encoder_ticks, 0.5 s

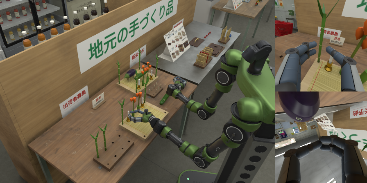R joints 40 5 88 -81 -90 -1, 332 -710 115, 2 -99 -10, 99 0 13, 0, tips 0 -7 129, 12 7 131, -12 4 130. L joints -36 12 82 60 -13 33, 669 -144 152, 99 -11 -6, -11 -99 2, 24, tips 0 21 146, 12 -20 146, -12 -20 147. Torso joints 593. Base. Camera 466 1050 1372, 10 -76 -64, -99 -16 3
2502,2104,3054,1128,1025,2032,0,0,-7,129,12,7,131,-12,4,130,1643,2186,2984,2735,1904,2426,24,0,21,146,12,-20,146,-12,-20,147,593,0,0,2048

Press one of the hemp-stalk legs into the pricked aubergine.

2503,2109,3010,1117,1032,2071,0,0,-4,128,12,3,129,-12,4,129,1643,2186,2984,2736,1904,2425,25,0,22,146,12,-20,146,-12,-21,147,593,0,0,2048
